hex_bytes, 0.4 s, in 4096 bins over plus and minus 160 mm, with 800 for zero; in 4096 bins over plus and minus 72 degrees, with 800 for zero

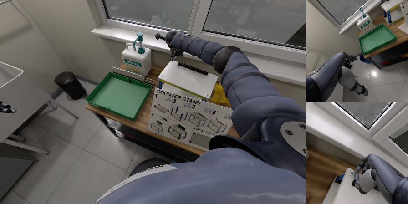R 147 512 697, 0 100 0, 57 0 82, 2, tips 17 34 106, 18 57 108, 6 45 63, -10 43 55, -22 42 50. L -512 353 138, 0 100 0, -18 0 -98, 96, tips 15 12 123, 21 -104 125, 4 -106 125, -13 -107 121, -28 -104 102. Base. Head -20 57. Camera 736, 0 84 55, 100 0 0

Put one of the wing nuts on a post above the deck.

8047FF8FE800800800FFF800800800800800800800800800800800800800800800800800800800800800017800800800800800800800800800800800800800800800800800800800800
